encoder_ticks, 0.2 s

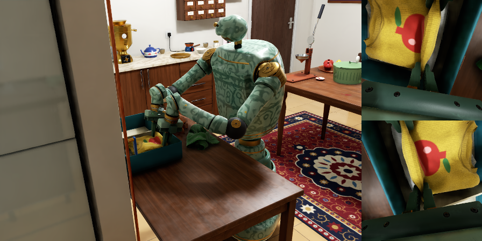R joints 63 15 -51 92 86 -123 6, 559 -58 858, 23 13 -96, 97 0 23, 8. L joints 65 17 -55 93 88 -120 6, 557 63 857, 22 -13 -97, -97 1 -23, 7. Torso joints 261. Base. Camera 1088 1280 1520, -42 -82 -38, -88 47 -5
2761,2215,1463,3097,3030,647,2117,8,2785,2246,1423,3107,3051,685,2115,7,261,0,0,2048

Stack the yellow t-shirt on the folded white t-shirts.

2765,2208,1464,3065,3052,644,2109,4,2786,2241,1421,3085,3068,682,2110,7,261,0,0,2048
